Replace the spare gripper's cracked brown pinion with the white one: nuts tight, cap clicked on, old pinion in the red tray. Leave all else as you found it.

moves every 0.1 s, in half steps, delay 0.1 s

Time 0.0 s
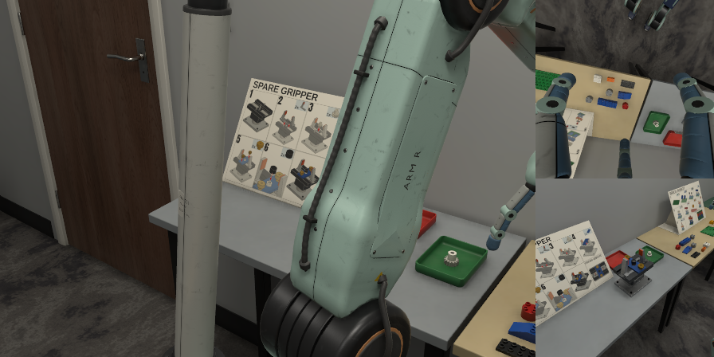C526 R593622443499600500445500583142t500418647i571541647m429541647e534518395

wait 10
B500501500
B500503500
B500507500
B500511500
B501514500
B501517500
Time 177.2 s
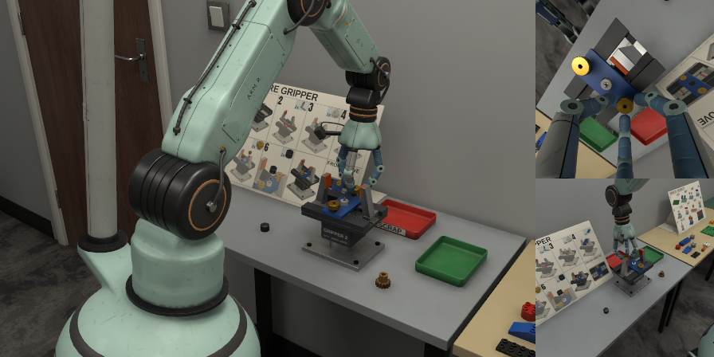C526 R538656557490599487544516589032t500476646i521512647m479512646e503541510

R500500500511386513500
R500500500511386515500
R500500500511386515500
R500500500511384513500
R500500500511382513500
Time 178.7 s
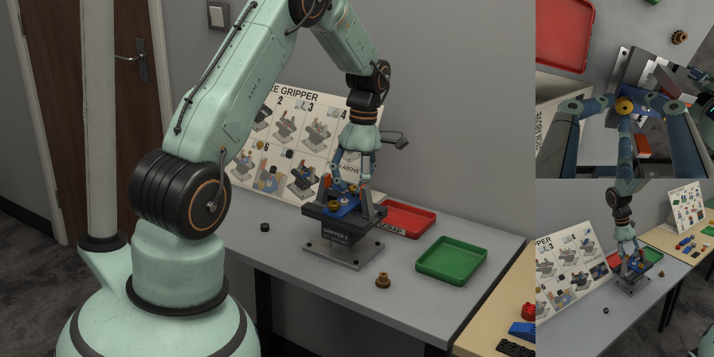C526 R538657557490599487426484435032t500476646i521512647m479512646e503542510

R500500500500504500500
R501500502500506500500t500504500i495497500m503498500
R501500502497514499500t500504500i495498500m504498500
R500500500497528497500t500499500i499500499m504498500
R500500500493564492500m501499500
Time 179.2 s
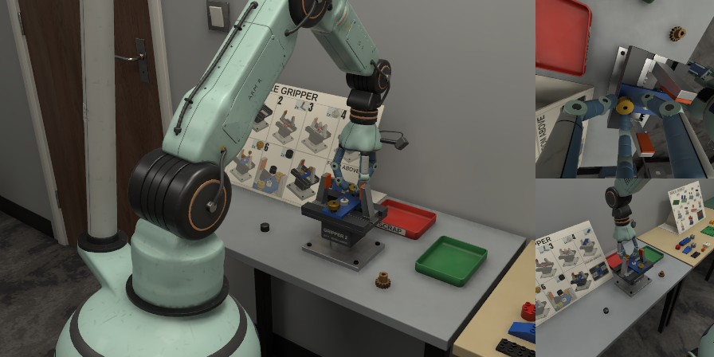C526 R538657558489599487421484442024t500480647i518510648m483510647e503542510

R500500500489598487500t500505498i490495496m506496497
R500500500489612485500t500512495i484492492m512492493
R500500500489614487500t500516493i479488488m518489489
R501500502489618485500
R501500502489618485500i480490489
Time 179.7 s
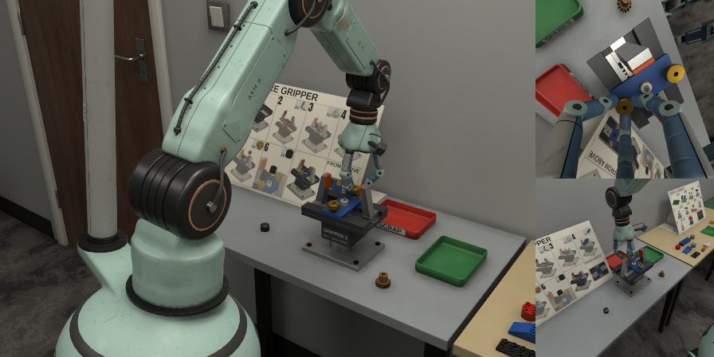C526 R538657557489599487405494531021t500481646i517508646m485510645e503542510

R500498500489616485500i479491489m515489491
R500498500489616487500
R500500500489614487500
R500500500487618486500
R500500500487616486500
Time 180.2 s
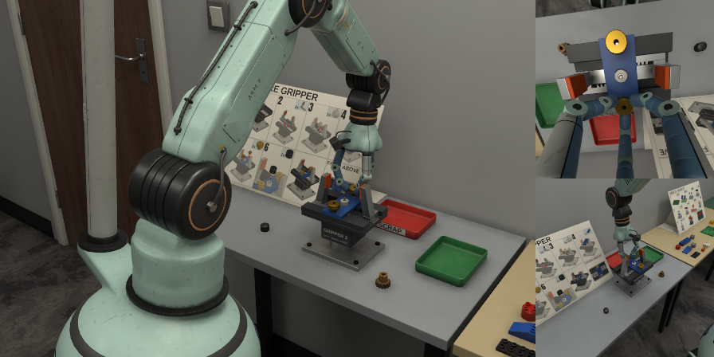C526 R538657558490599488484511598020t500481646i516507646m485510645e503542510

R500500500487616486500
R499500498489616487500i480493490
R497500499489614487500
R497500499487616486500
R498500501487616486500
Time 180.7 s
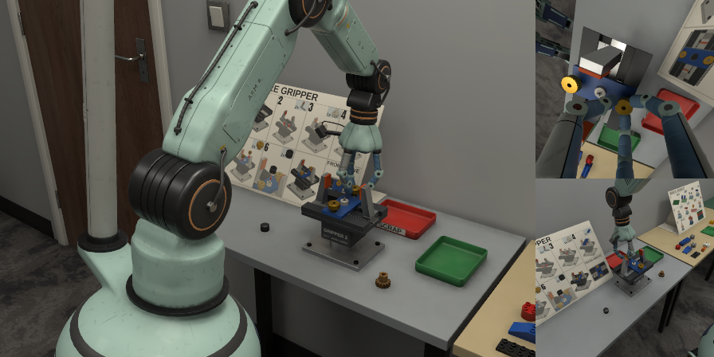C526 R538657558490599488574516565020t500481646i515507645m484510646e503542510

R499500498487616486500
R499500498489616487500t500515492i483492491m518488489
R497500499489614487500
R497500499487614487500
R497500499487616487500
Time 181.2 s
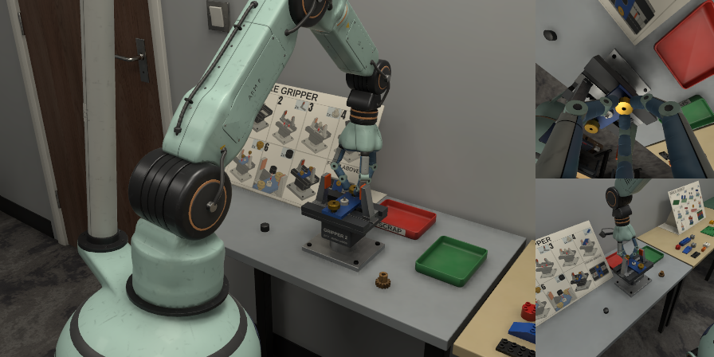C526 R538657558490599488588503453020t500482646i514509645m483510647e503542510

R497500499487616486500
R497500499487614486500
R498500501487616487500
R498500501489614487500
R498500501489608487500t500512494i482490490m519488488
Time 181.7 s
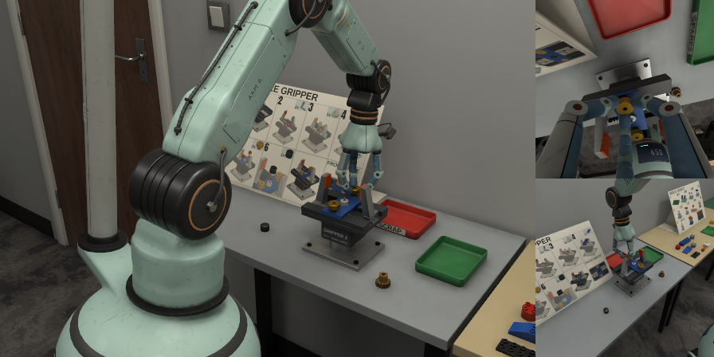C526 R538657558490599488499487401020t500483645i515510646m483510647e503542510

R496500501491570492500
hold
R498500501
hold
R498500501500498500500t500509497i485493493m514490492
R498500501501488502500t500503499i495497498m505497498
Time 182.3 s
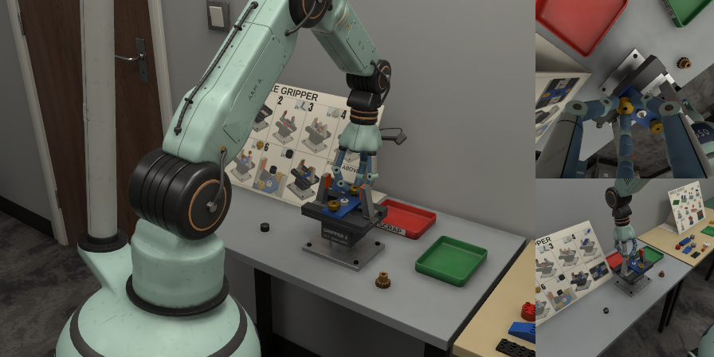C526 R538657558490599487458484411020t500483645i516509646m484511646e503542510

R496498501503472503500t500499500i501500500m499501500
R498496501507436508500t500497500i503501500m497502500
R498494501509402514500t500497500i502501500
R500494500510386516500
R500496500511384515500t500500499
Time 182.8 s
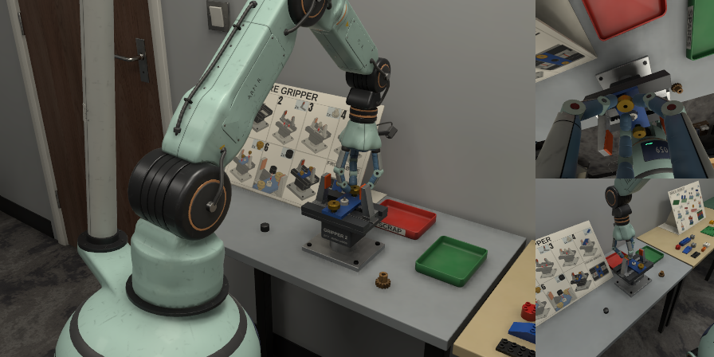C526 R538656558490599487513489402027t500479645i519511647m481513647e503542510

R500498500513384514500
R500500500511386513500t500501500
R500500500511382513500t500499501i502501500m499500500
R500500500511384515500t500497502m498500500
R500500500511386515500
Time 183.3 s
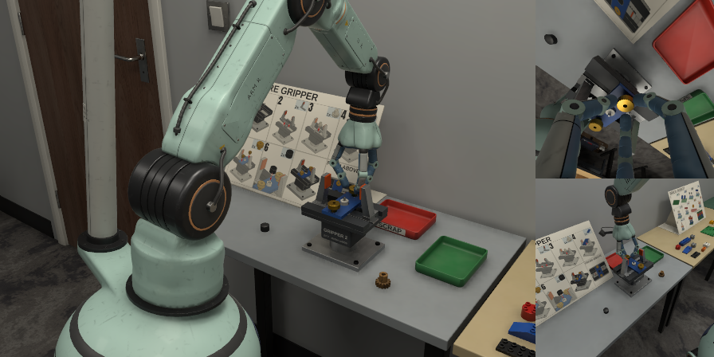C526 R538656558490599487591503458028t500479645i519511647m481513647e503541510

R500500500511384515500t500497501
R500500500511384515500i501500500
R500500500511382515500
R500500500511382515500
R500500500511386515500
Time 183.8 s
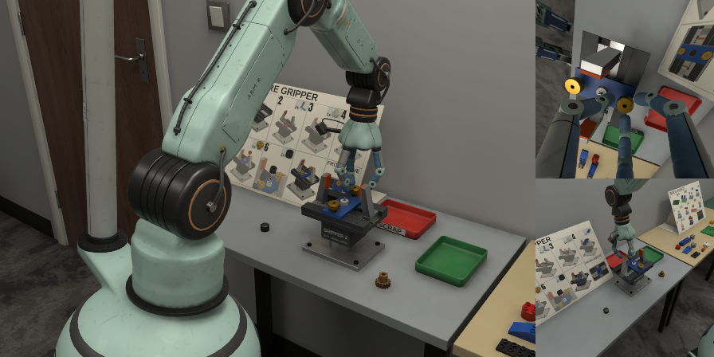C526 R538656558490599487570516569033t500476647i521512647m479513647e503541510

R500500500511384515500
R500500500511382515500
R500500500511386513500
R500500500513384513500
R500500500513382514500
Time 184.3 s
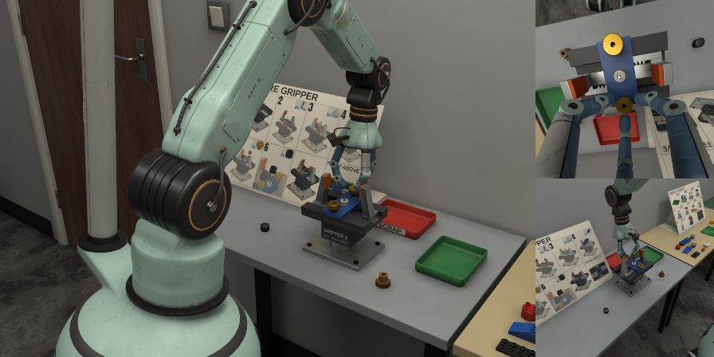C526 R538656558490599487468509594033t500476647i521512647m479513647e503542510

R500500500511386515500
R500500500511386513500
R500500500511386513500
R500502500511386513500
R500506500511384515500
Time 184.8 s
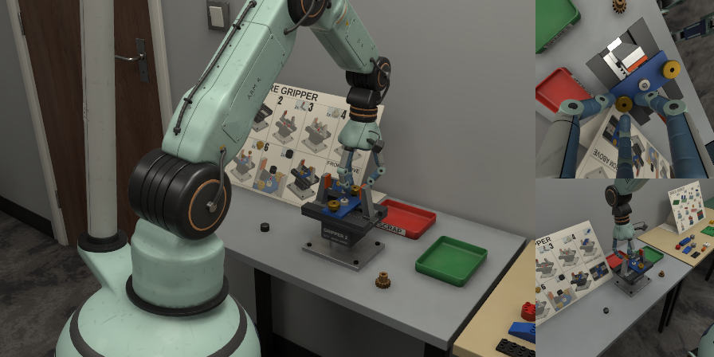C526 R538656558490599487402492515033t500476647i521512647m479513647e503541510

R500508500511384515500
R500506500511392513500
R500504500507432508500
R500502500503474503500
R500500500
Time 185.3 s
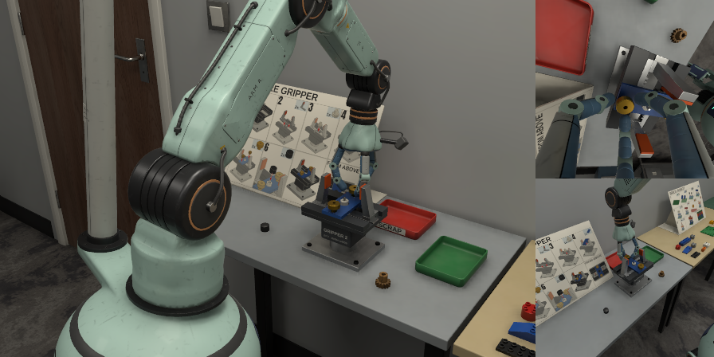C526 R538657558489599487424483437033t500476647i521512647m479513647e503542511

hold
Rt500505500i495497500m505497500
R500500500500504500500
R500500500499506498500t500505500i495497500m505497500
R499500498499514498500t500505500i499499500m505497500
R500500500497528497500t500500499m505497500
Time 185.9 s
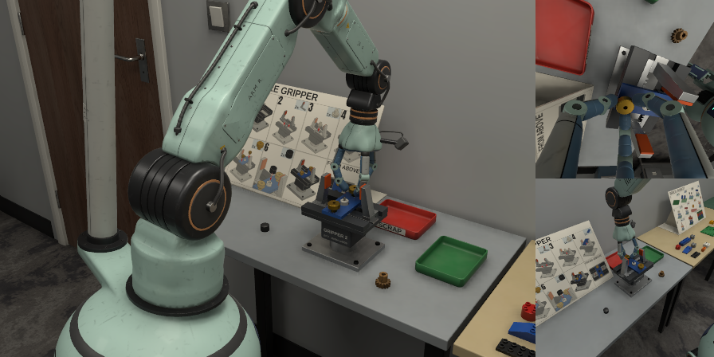C526 R538657558490599487424484437025t500480647i518510647m483510647e503542510

R500500500493562492500t500504498i494497497m504497498
R500500500490598489500t500509496i486493494m510493494
R500500500489612487500t500513495i482492491m514490491
R500500500489616485500t500514493i481491490m515490490
R500500500489614485500t500515493i480490489m516489490
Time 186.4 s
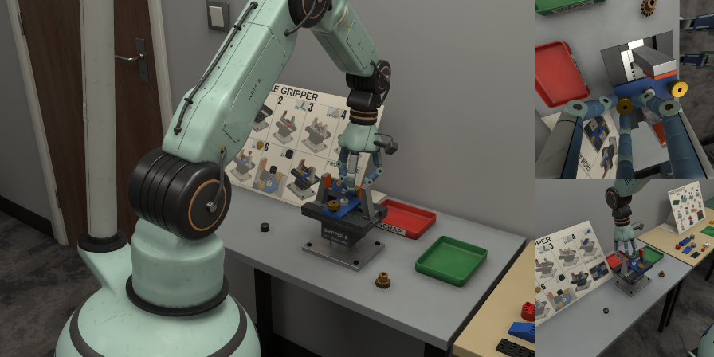C526 R538657558489599487401489500021t500481647i517509647m485509647e503542510

R499500498487616486500t500516492i479490488m517489489
R499498498487614487500m517489490
R499498498489616487500i480491489m517489490
R499498498489616485500
R499500498487616486500
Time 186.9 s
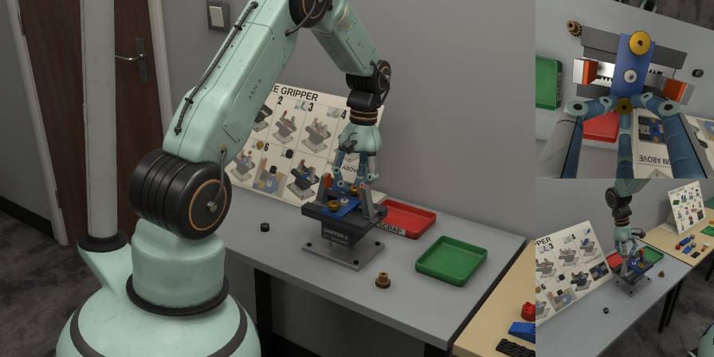C526 R538657558489599487444505583020t500481646i516508647m486509646e503542510

R497500499487616487500
R497500499489614487500
R497500499487614486500
R498500501487614487500
R498500501487618487500
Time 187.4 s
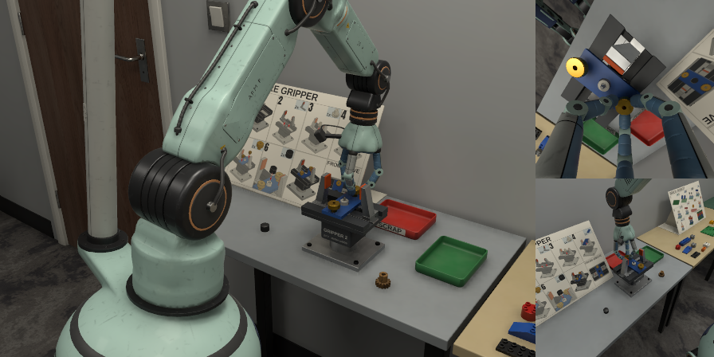C526 R538657557490599488557516581020t500481646i515509646m485509646e503542510

R499500498487616486500i483491491m519489489
R497500499487616486500
R497500499489614487500
R497500499489614487500
R498500501487616486500i484489492m520488488
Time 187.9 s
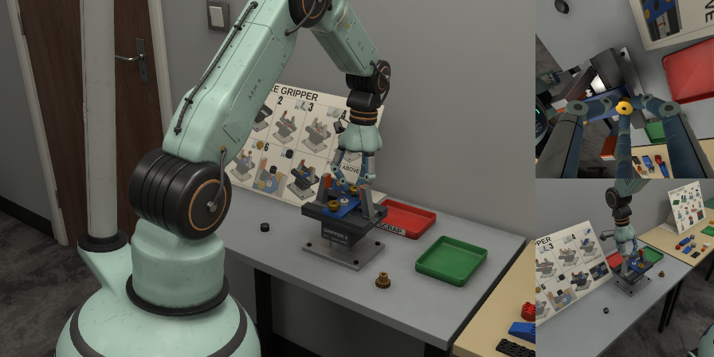C526 R538657558490599488598508484020t500482646i514509645m484509647e503542510

R498500501487618486500
R498500501487616487500
R498500501489616487500
R498500501489616485500
R498500501487614487500
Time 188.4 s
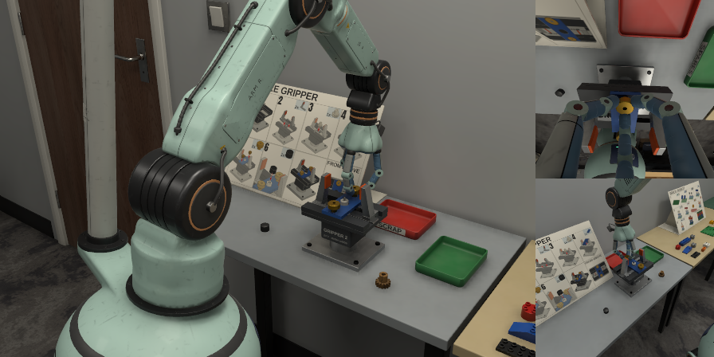C526 R538657558490599488530491405020t500482646i515510646m484510647e503542510

R500500500488610489500t500514494i482488490m520487487
R500500500493568492500
hold
Rt500511495i484491491m516488489
Rt500509496i486493493m513489491
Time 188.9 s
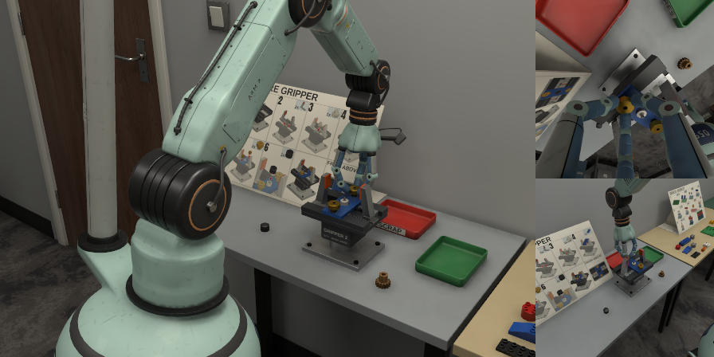C526 R538657558490599488459485410020t500482646i516509647m485510647e503542510

Rt500507497i490494495m510492494
R500500500501490502500t500503499i496498498m504497498
R500498500501474504500t500499500i501500500m500501500
R500496500505438509500t500497500i503501500m498502500
R498494501509404514500t500495500i504501500m497503500
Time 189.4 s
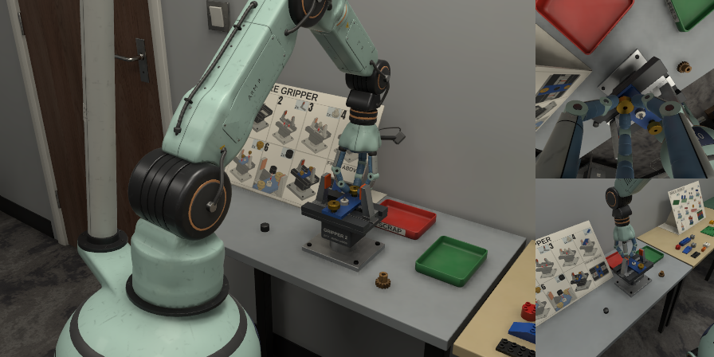C526 R538657558490599488464485408022t500482646i517510647m483510647e503542510

R499494498511390513500
R500496500511388513500t500499500i502501500
R500498500511388515500t500499500m498500499
R500500500511388515500
R500500500511388513500
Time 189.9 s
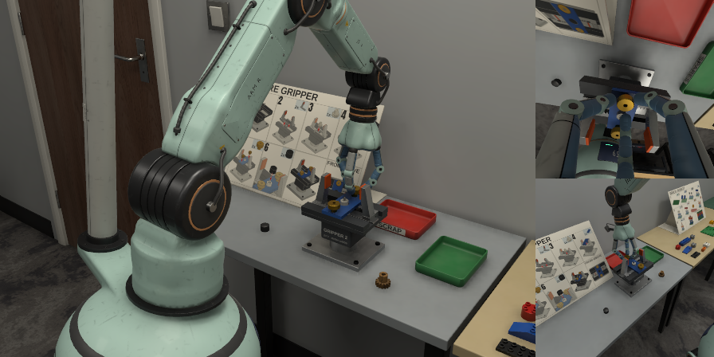C526 R538656558490599487562496422031t500477646i521512647m480513647e503542510

R500500500511388513500t500499501
R500500500511388515500
R500500500511388515500
R500500500511388513500
R500500500511388513500
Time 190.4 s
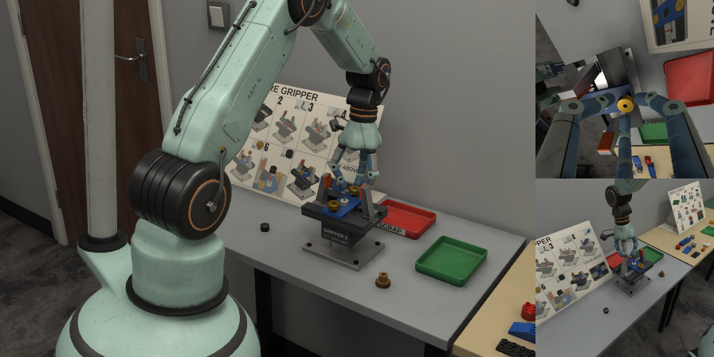C526 R538656558489599487598513517033t500476647i521512647m479513646e503542510

R500500500511386515500
R500500500511388513500
R500500500511388513500
R500500500511388515500
R500500500511386515500
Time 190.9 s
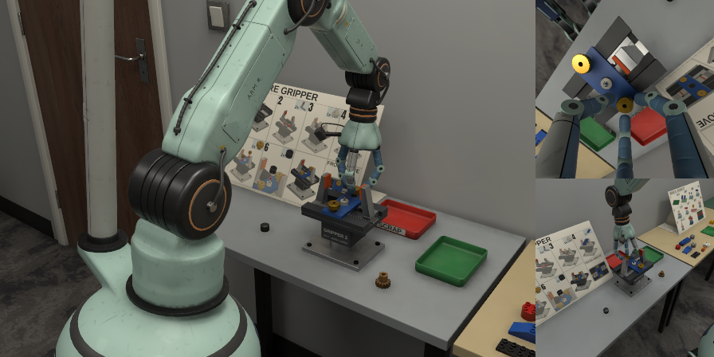C526 R538656557490599487530515594033t500476647i521512647m479513646e503541510

R500500500511388513500
R500502500511388513500
R500504500511388513500
R500508500511386513500
R500508500511394513500
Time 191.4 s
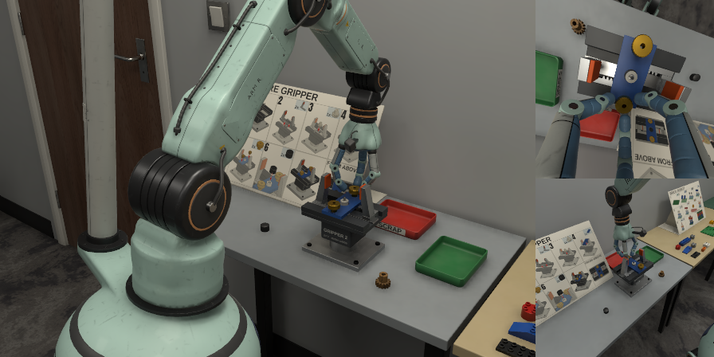C526 R538656557489599487439504579033t500476647i521512647m479513646e503542510

R500504500507436508500
R500500500503476503500
R500500500500496500500
hold
Rt500506499i495497499m504497500
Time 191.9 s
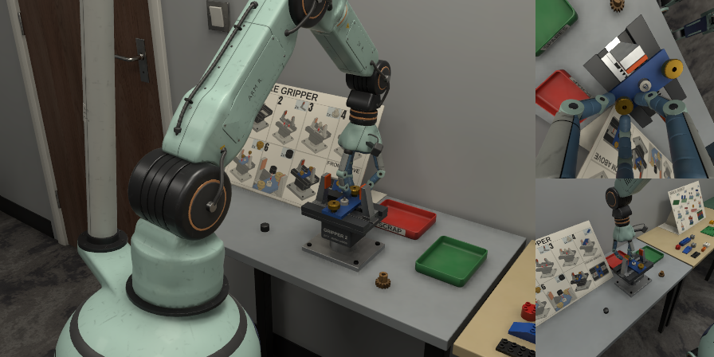C526 R538657557490599487404494529033t500476647i521512647m479513646e503542510

R500500500500502500500
Rt500505500i495497500
R500500500500504500500t500499500i496498500m504498500
R500500500499506498500i500500499m504498500
R500502500499514498500t500502500i498499499m501500500
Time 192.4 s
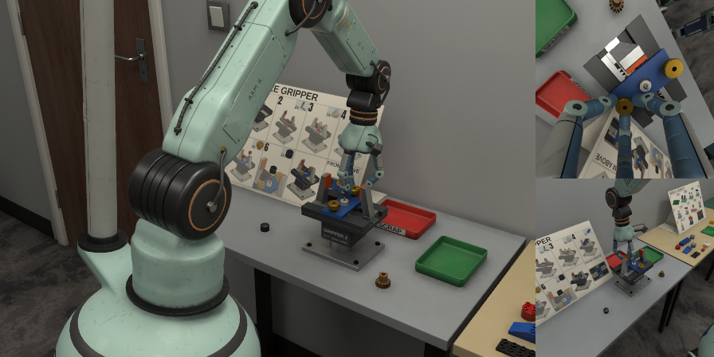C526 R538657557489599487405494531024t500480647i517510647m483510647e503542510

R500502500497528497500t500506498i494496497m505497497
R500500500493562492500t500508497i490495496m507495496
R500500500490594489500
R500500500489610487500i490495496m507494496
R500500500489612487500t500508497i489495496m508494496
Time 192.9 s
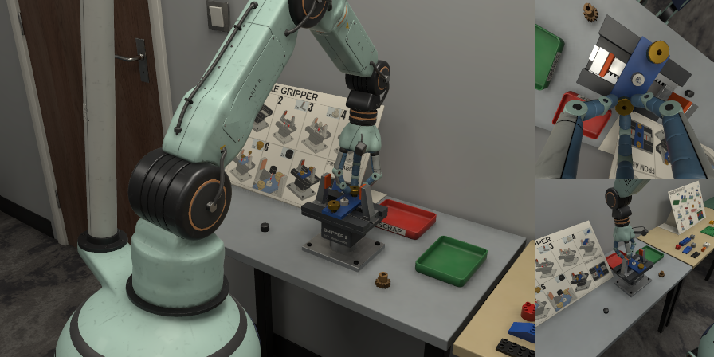C526 R538658557490599487428502570022t500480646i516509646m484510646e503542511

R500500500489612487500t500509496i488495495m509494495
R500500500489612487500m510494495
R500500500489614485500t500510496
R500500500487614486500
R499500498487610487500
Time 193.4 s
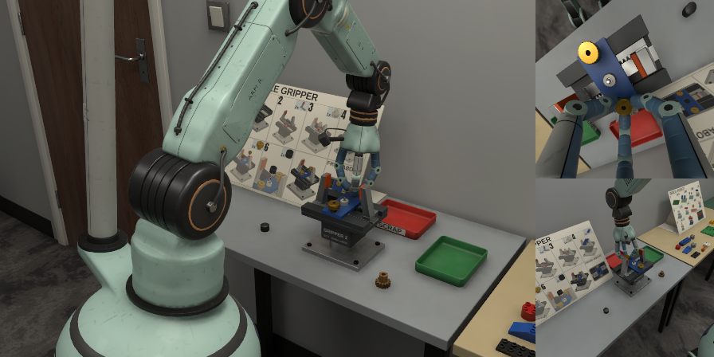C526 R538658558490599488527515595021t500480647i515508646m484509646e503542510

R499500498489612487500
R499500498489614485500
R500500500489612485500
R500500500487612487500
R499498498487612487500
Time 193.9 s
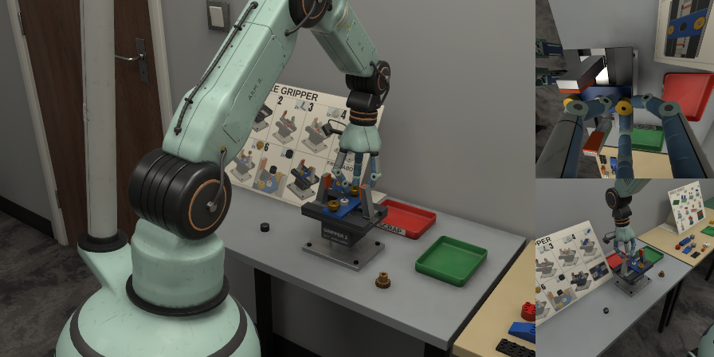C526 R538658558490599488597512521021t500481647i515509646m484510647e503542510

R499500498489612487500i490495496m511492494
R497500499489612485500
R498500501487612487500
R498500501487614487500
R498500501489612485500
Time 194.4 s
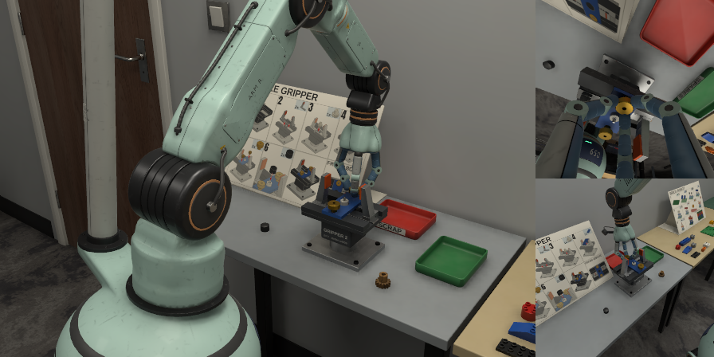C526 R538658558490599487566497425021t500482646i515510646m483510647e503542511

R498500501489612485500
R500500500489612487500
R500500500490606489500i487496494m509490494
R500500500493568492500
Ri485502495m505486495
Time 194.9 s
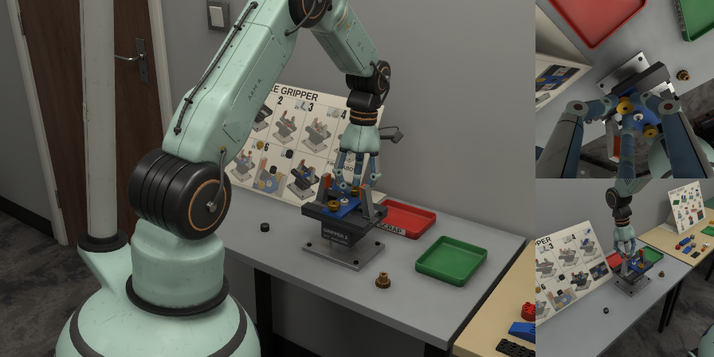C526 R538658557490599488468485406022t500482646i518505646m487514647e503542510

Ri485504496m504484495
hold
Rt500506497i491499497m506491496
Rt500502499i497498498m503500499
Rt500499500i502497499m501503500
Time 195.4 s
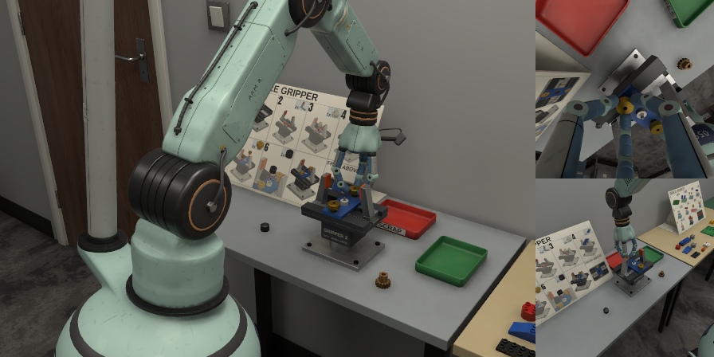C526 R538658557490599487459484410021t500482646i517508647m484511647e503542510

Rt500497500i503499499m499505500
Rt500496500i503500499m498504500
hold
Rt500499500i501500500
Ri500502501m498498500
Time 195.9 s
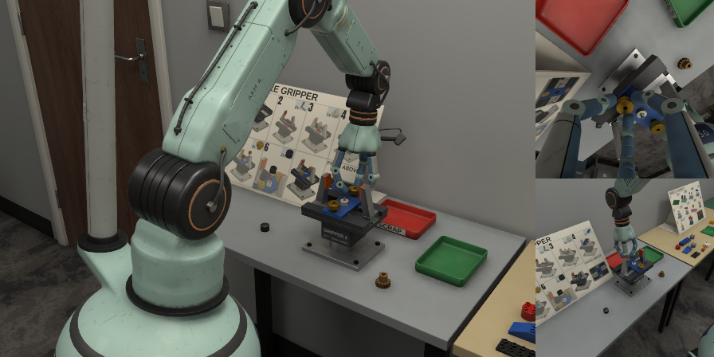C526 R538658558490599487459484410030t500477646i521507646m483516647e503542510

R500496500t500499500i499503501m497497500
R500478500t500499500i499504500m497497499
R496456501500498500500m498498500
R477438506501484502500m499498500
R456430513503466503500i500501500
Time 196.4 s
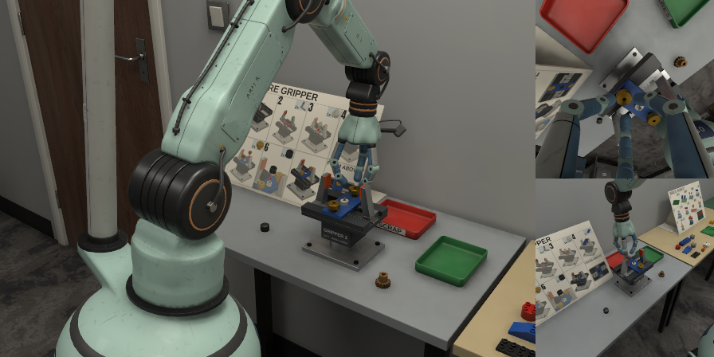C526 R537651558490599487461485409031t500477646i520511646m480513646e502540509

R429446520505444502500
R408468527508424504500
R396492531508416504500
R396510531506414504500
R400530530504412505500
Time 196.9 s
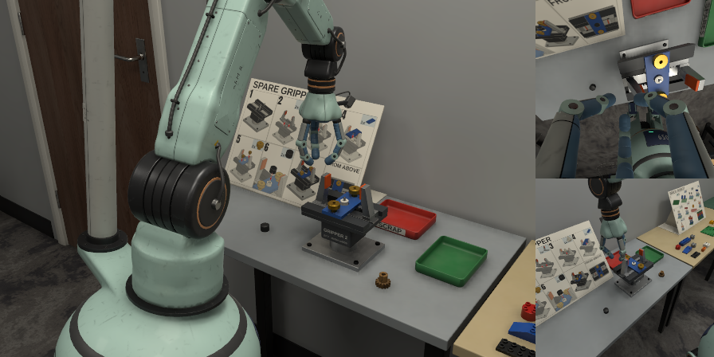C526 R515642564495599489522490403031t500477646i520512646m480512647e489531506

R404548528504412505500
R415564525503414503500
R426576523503414503500
R441588518501414504500
R456594513501420502500
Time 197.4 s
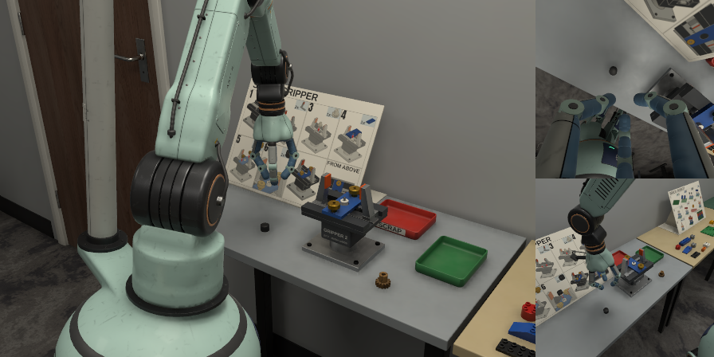C526 R494655571501599489583493444031t500477646i520512646m480512647e481534515

R471596508501436502500
R482588504501454502500
R494566502501476502500
R498544501
R500520500502498499500
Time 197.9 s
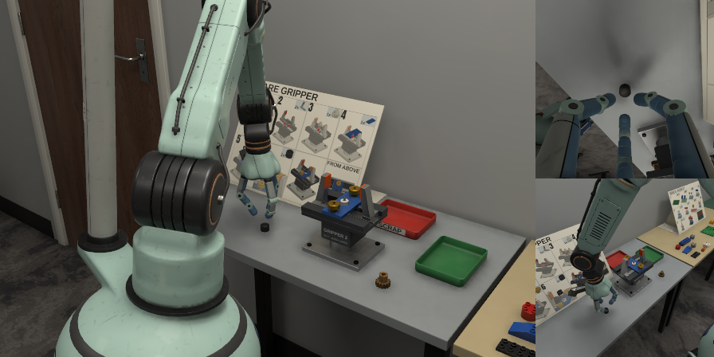C526 R486680573505599490600495494031t500477646i520512646m480512647e479546528

R500506500
hold
hold
hold
R503516497
R503532497
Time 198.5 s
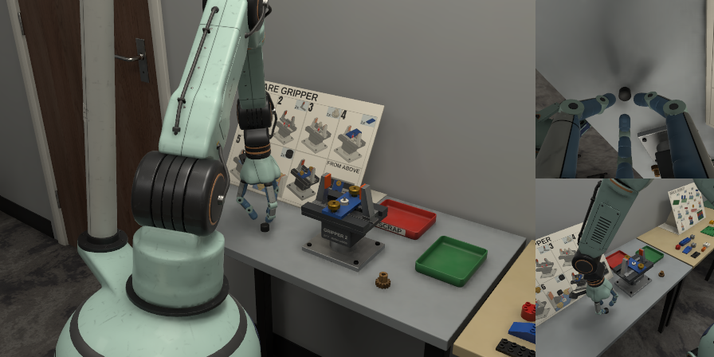C526 R486682573505599491600495495031t500477646i520512646m480512647e479548529

R504538499
R502532499
R500520500
hold
hold
